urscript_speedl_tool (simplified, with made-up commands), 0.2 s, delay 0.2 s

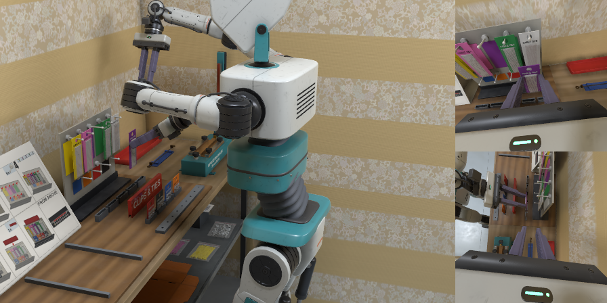R -295 458 2001, -16 91 -38, -92 0 39, 26. L -308 637 1832, -82 51 26, 30 0 95, 41. Base. Camera 1623, 0 34 94, 100 -1 0

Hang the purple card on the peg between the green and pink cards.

right: speedl(in_tool([0.000, 0.000, 0.000, 0.00, 0.00, 0.00]), a=5)
right: rq_move(204)
left: speedl(in_tool([0.096, -0.189, -0.031, 0.00, -0.08, -0.02]), a=5)
left: rq_move(177)
set_base([0.000, 0.000, 0.00])
